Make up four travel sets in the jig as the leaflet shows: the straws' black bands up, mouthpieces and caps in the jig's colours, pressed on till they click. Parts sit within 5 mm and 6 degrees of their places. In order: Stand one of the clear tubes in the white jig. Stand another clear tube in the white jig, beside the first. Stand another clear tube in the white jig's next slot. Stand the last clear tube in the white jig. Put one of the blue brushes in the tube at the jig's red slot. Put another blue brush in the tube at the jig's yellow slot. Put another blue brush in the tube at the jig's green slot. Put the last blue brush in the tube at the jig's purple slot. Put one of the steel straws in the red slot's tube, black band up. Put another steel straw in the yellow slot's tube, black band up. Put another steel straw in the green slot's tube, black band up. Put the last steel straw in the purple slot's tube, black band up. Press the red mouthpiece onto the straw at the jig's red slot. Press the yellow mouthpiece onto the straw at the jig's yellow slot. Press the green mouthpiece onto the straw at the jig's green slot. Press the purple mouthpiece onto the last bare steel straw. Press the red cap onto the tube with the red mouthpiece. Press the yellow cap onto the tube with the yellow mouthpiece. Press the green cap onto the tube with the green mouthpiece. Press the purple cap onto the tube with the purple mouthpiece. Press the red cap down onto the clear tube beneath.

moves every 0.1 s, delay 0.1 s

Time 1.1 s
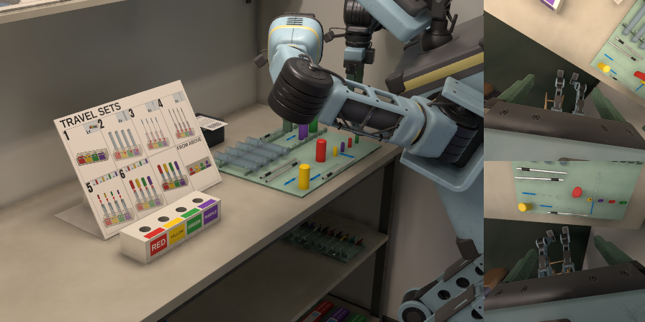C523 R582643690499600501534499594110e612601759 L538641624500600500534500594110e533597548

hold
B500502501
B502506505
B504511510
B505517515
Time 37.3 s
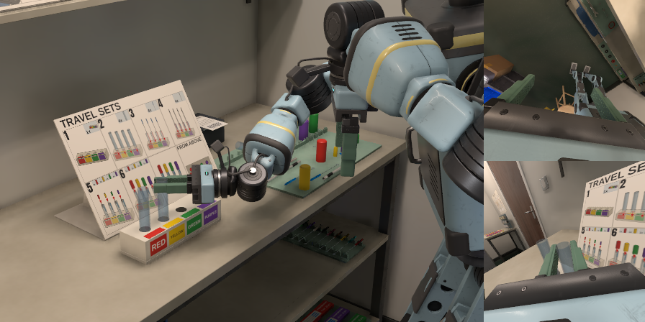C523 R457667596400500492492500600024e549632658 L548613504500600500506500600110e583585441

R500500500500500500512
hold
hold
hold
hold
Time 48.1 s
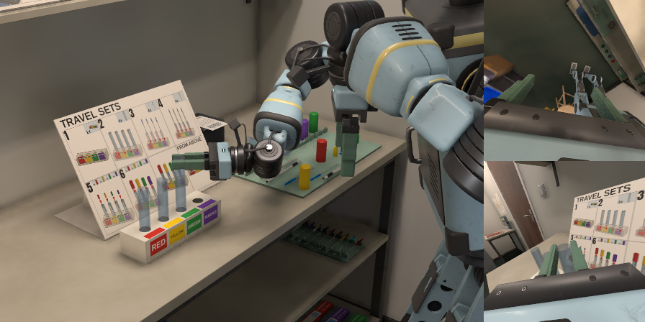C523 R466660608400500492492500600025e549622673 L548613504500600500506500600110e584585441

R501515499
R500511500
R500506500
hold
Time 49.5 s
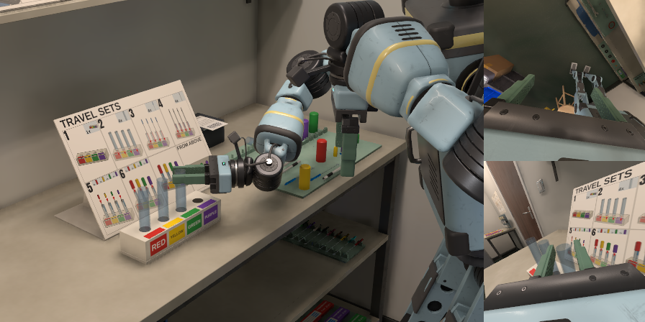C523 R466666608400500492492500600037e550626671 L548613504500600500506500600110e584585441

R500481502e497485508
R504473511500500497500e500479520
R510473522499500492500e506474533
R515479538496500488500e515472545
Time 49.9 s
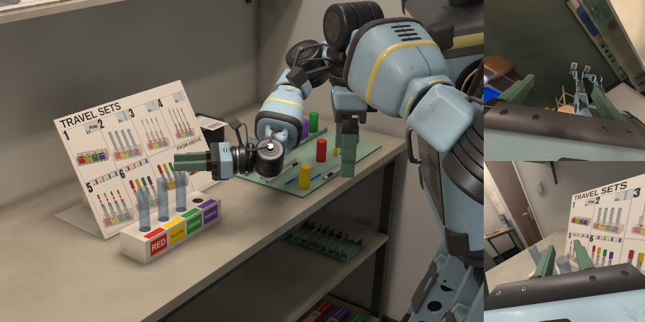C523 R468656613400506492492501600037e550617680 L548613504500600500506500600110e584585441

R521492551493501484511e525474553
R523502556490502481500e532477552
R523506558488504479500e537476549
R524510558487506478500e539477543
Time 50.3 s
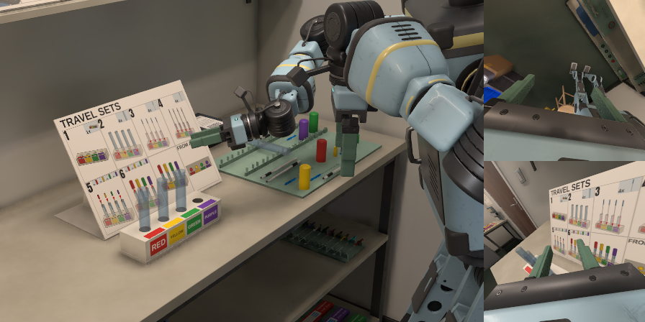C523 R478655637405532493498517599048e563606702 L548613504500600500506500600110e584585441

R525514558487507476500e540477537
R524515558487508474500e539476531
R524515558488509474500e536477524
R524516555490510475500e529479517
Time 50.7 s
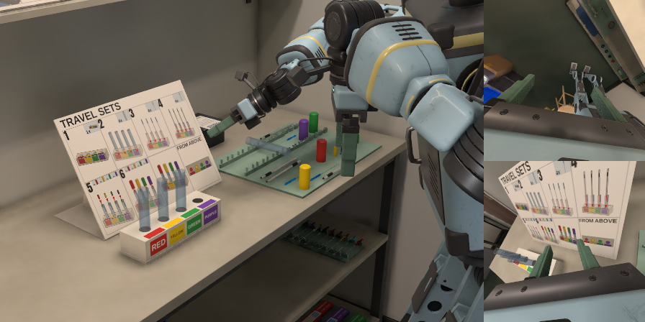C523 R489661663423563494519533593048e581596716 L548613504500600500506500600110e584585441

R522514552492511476500e523481512
R522515552493511476500e519489509
R523515554495511476500e516497507
R524517555497509476500
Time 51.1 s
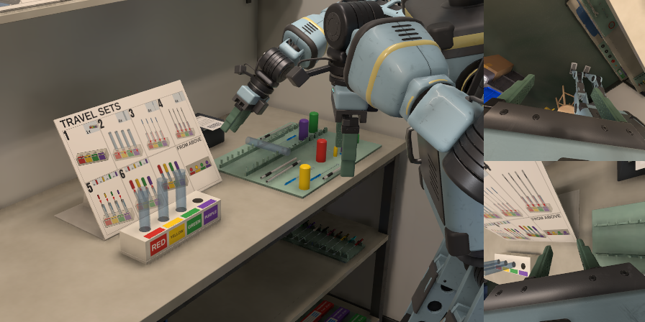C523 R499668686449586496546531583048e590591721 L548613504500600500506500600110e583585441

R524517556498507477500
R524517556499505478500
R524517556501502479500
R522518555502500481500
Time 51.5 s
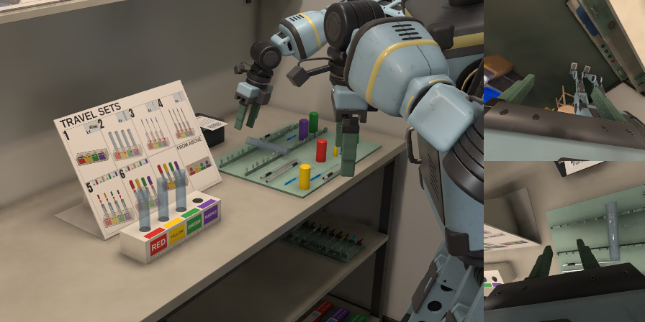C523 R509675711479598498559514579048e591592721 L548613504500600500506500600110e584585441

R521519553501500484500
R517517543501500489500
R511514530501500493500
R506508517501500496500
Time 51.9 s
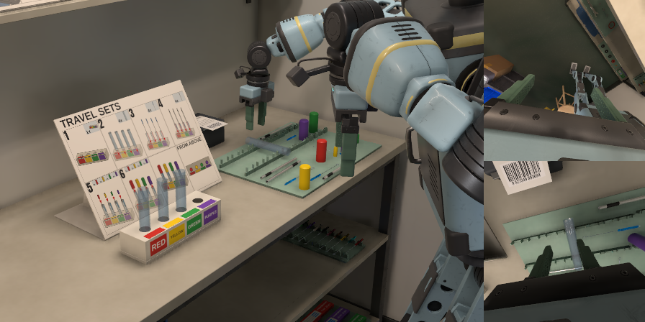C523 R517683730497600499561503579048e587596720 L548613504500600500506500600110e583585441

R502503506
hold
hold
hold
R494508503500500500494
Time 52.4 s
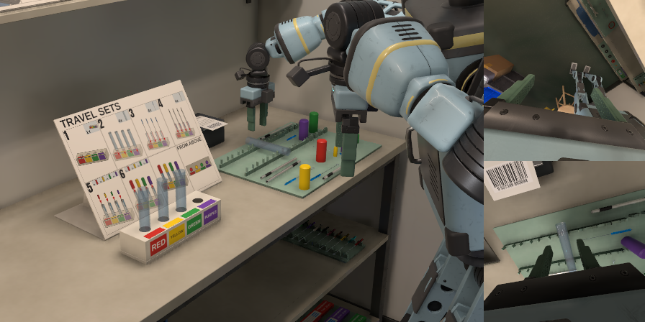C523 R517683732498600499561501579048e587597719 L548613504500600500506500600110e583585441

R490516506
R489521507
R490521506
R494520504
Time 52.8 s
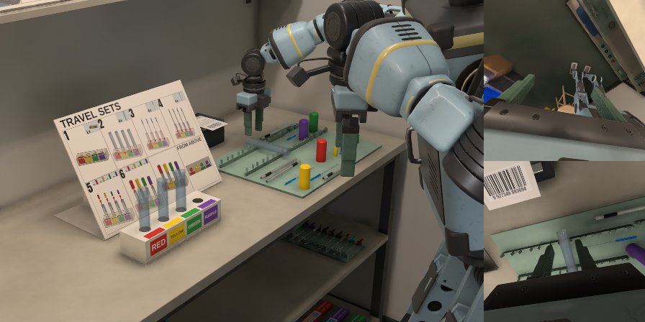C523 R513690734499600499561501579042e579602715 L548613504500600500506500600110e583585441

R498519502
R499517501
R500514500
R500508500
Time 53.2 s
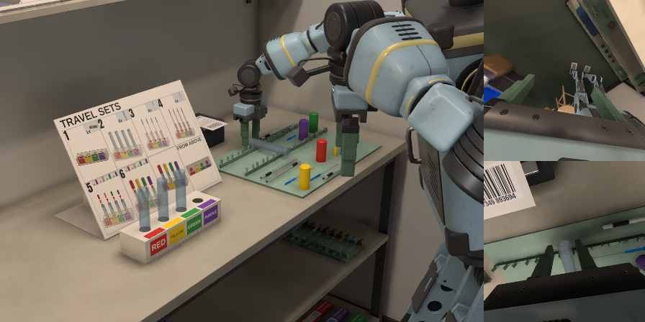C523 R512698735498600499561501579042e576608712 L548613504500600500506500600110e583585441

R500503500
R500500500
R500500500500500500479
hold
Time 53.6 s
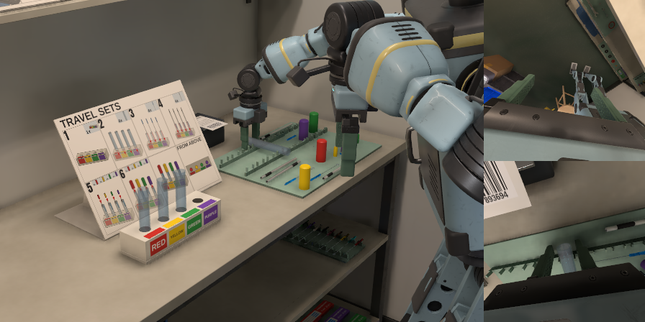C523 R512700735498600499561501579042e576608712 L548613504500600500506500600110e583585441

R500500500
hold
hold
hold
R500492500
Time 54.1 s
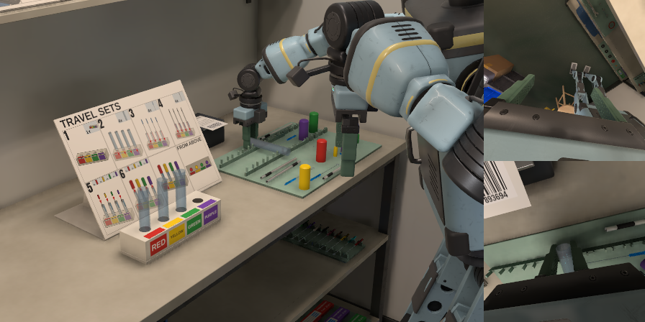C523 R512700735498600499561501579024e576608712 L548613504500600500506500600110e583585441

R499484498500499500500
R497481486500498500500
R495483471500496501500e505482505
R491485457501493504500e506481506
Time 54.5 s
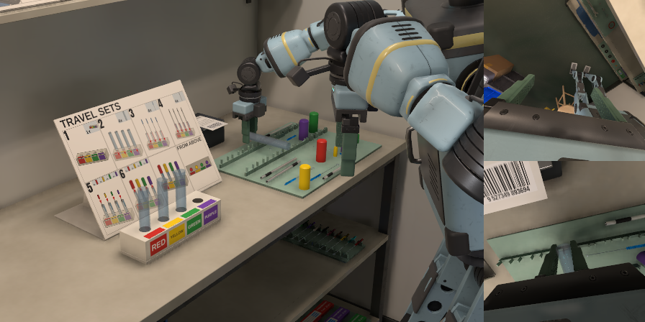C523 R511692728497600500558502581024e579602715 L548613504500600500506500600110e584585441

R488486448501490507500e506484505
R487487444501488509500e505488504
R485484444501487512500e503489502
R487487443503486512500e499492500
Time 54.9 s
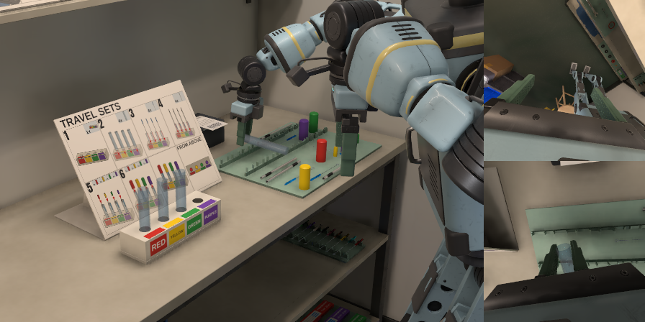C523 R505686704484599501542506590024e580596716 L548613504500600500506500600110e583585441

R485484444504486514500e495492497
R486485444504486514500e492494495
R485483444504487515500e489495493
R486484445505488514500
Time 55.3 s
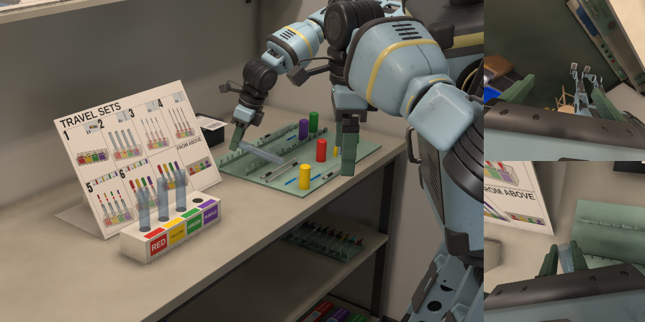C523 R499679679463593502521506597024e577593714 L548613504500600500506500600110e584585441

R485482445506489514500
R485481445505492515500
R485480445504494514500e475501480
R485479445503496513500e472499475
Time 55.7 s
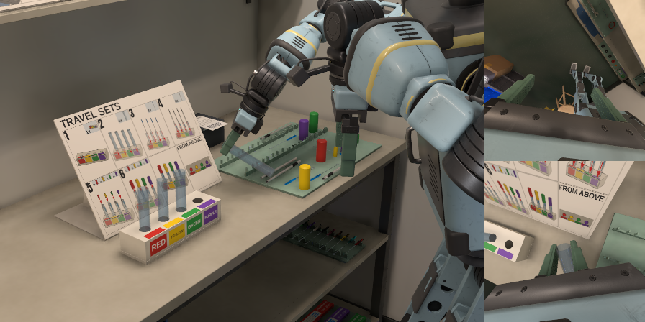C523 R493671655444583503507501600024e568593707 L548613504500600500506500600110e583585441

R484478446502499512500e471500472
R485479449501500510500e472501470
R486480454500500508500e475499470
R488483466500500506500e481497476
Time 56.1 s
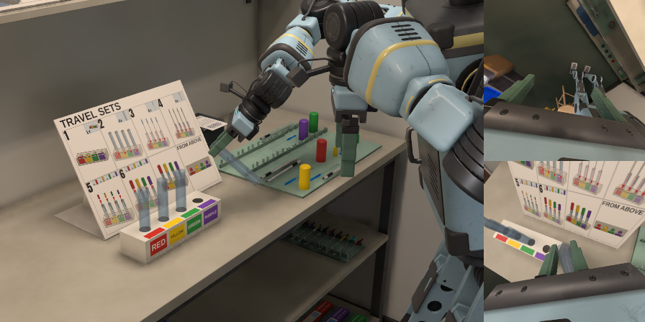C523 R486661632431573504506500600024e555593694 L548613504500600500506500600110e583585441

R491489478
R495495490
hold
R500500500
